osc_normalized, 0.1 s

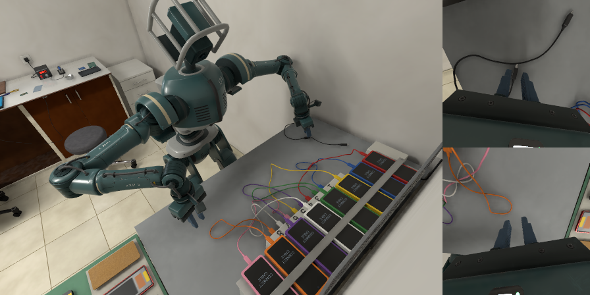R 351 -336 120, 16 3 -99, 15 -99 -1, 23. L 382 370 40, 21 27 -94, 77 -64 -1, 22. Base. Camera 714 -515 766, -56 50 -66, 73 68 -10

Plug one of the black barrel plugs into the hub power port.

[0.000, 0.000, 0.000, 0.000, 0.000, 0.000, 0.58, 0.000, -0.001, -0.048, 0.000, 0.000, 0.000, 0.60, 0.000, 0.000, 0.000]
